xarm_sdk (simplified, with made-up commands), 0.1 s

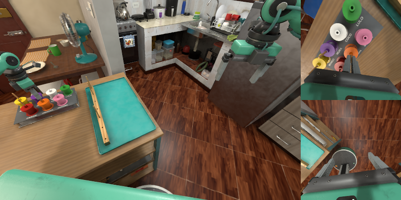R 522 -247 325, 0 0 -100, 0 -100 0, 110. L 508 673 127, -1 0 -100, -46 -89 1, 5. Base. Camera 134 12 578, 68 9 -72, 13 -99 0
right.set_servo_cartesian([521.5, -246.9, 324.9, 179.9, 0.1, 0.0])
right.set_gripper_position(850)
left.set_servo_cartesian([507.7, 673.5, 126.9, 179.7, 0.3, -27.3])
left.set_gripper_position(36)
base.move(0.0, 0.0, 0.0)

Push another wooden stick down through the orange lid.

right.set_servo_cartesian([521.6, -246.6, 324.9, 180.0, 0.2, 0.0])
left.set_servo_cartesian([507.8, 673.6, 124.7, 179.6, 0.4, -27.3])
left.set_gripper_position(183)
